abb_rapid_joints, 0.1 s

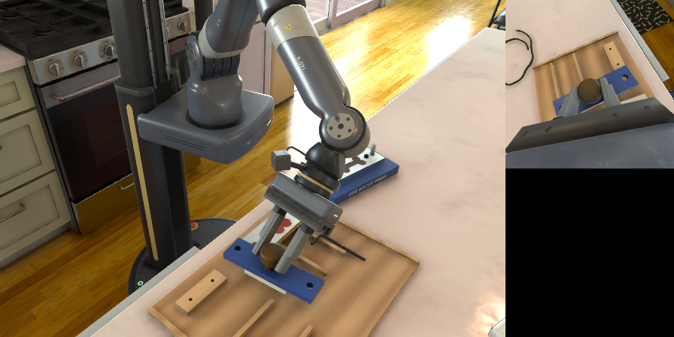R joints 36 49 72 -52 57 -77, 438 -455 88, -23 -65 -72, -94 33 0, 39. Torso joints 529. Base. Camera 630 -897 609, -37 72 -59, 89 46 0
MoveAbsJ [35.8,49.1,72.2,-52.3,57.0,-77.2], vmax, fine, tool0;
g_MoveTo 39.0;
Set_torso [529.4];
Set_base [0.0,0.0,0.0];

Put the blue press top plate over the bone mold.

MoveAbsJ [34.5,42.0,77.1,-51.8,55.5,-82.1], vmax, fine, tool0;
g_MoveTo 0.0;
Set_base [-0.2,-0.2,0.0];
